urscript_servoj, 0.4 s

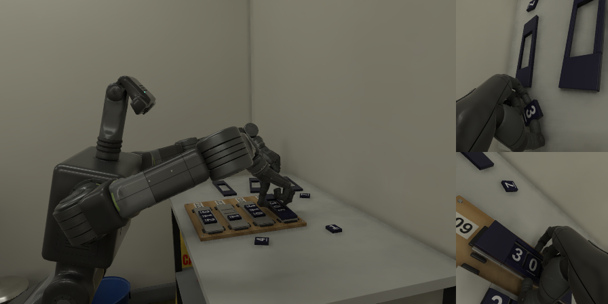R joints 128 7 -104 90 77 -69 78, 564 77 23, 0 -2 -100, 98 18 0, 31, tips 16 16 107, 16 79 108, 7 45 63, -10 42 56, -22 42 51. L joints 106 54 -76 35 111 -79 -78, 645 533 -2, 17 12 -98, -59 81 0, 15, tips 17 -25 107, 17 -67 108, 6 -44 74, -10 -40 66, -22 -39 60. Torso joints 134. Base. Camera 330 -958 404, 8 98 -19, 100 -9 -3
servoj([2.2292, 0.1255, -1.8149, 1.5744, 1.3431, -1.2100, 1.3559]) # right
rq_move(173) # right
set_thumb([0.016, 0.016, 0.107]) # right
set_index([0.016, 0.079, 0.108]) # right
set_middle([0.007, 0.045, 0.063]) # right
set_ring([-0.010, 0.042, 0.056]) # right
set_little([-0.022, 0.042, 0.051]) # right
servoj([1.8473, 0.9502, -1.3336, 0.6128, 1.9396, -1.3734, -1.3694]) # left
rq_move(214) # left
set_thumb([0.017, -0.025, 0.107]) # left
set_index([0.017, -0.067, 0.108]) # left
set_middle([0.006, -0.044, 0.074]) # left
set_ring([-0.010, -0.040, 0.066]) # left
set_little([-0.022, -0.039, 0.060]) # left
set_torso([0.134])
set_base([0.000, 0.000, 0.0000])

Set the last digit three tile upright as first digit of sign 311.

servoj([2.2395, 0.1270, -1.8019, 1.5668, 1.3580, -1.2216, 1.3407]) # right
rq_move(158) # right
set_thumb([0.015, 0.012, 0.112]) # right
set_index([0.015, 0.082, 0.113]) # right
set_middle([0.007, 0.044, 0.068]) # right
set_ring([-0.010, 0.040, 0.059]) # right
set_little([-0.022, 0.042, 0.053]) # right
rq_move(255) # left
set_thumb([0.018, -0.034, 0.103]) # left
set_index([0.019, -0.058, 0.104]) # left
set_middle([0.006, -0.044, 0.071]) # left
set_ring([-0.010, -0.040, 0.063]) # left
set_little([-0.021, -0.039, 0.057]) # left
set_base([0.000, 0.000, 0.0003])
